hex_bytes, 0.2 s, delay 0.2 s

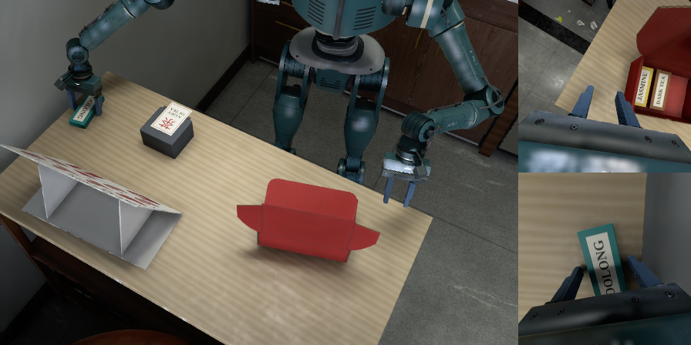R -545 1293 1153, -8 97 -22, -95 -1 31, 82. L 365 1154 722, -10 90 -42, -98 -2 21, 40. Base. Camera 1314, 1 82 57, 100 -1 0

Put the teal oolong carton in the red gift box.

8097F97FB8008008004B7800800800800800800A2E800800800
